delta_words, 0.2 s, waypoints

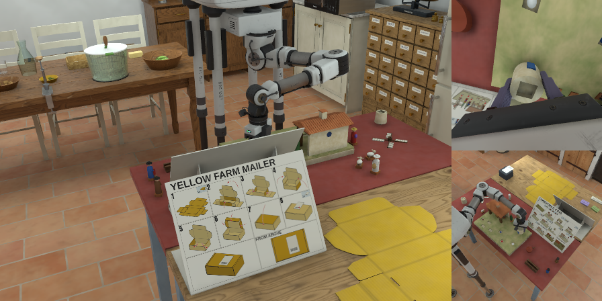R 81 775 1480, 0 100 0, 62 0 79, 55. Base. Camera 847, -2 46 89, 100 5 0

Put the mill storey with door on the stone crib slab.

R right 1 down 5 away 1 close 10 B500500500
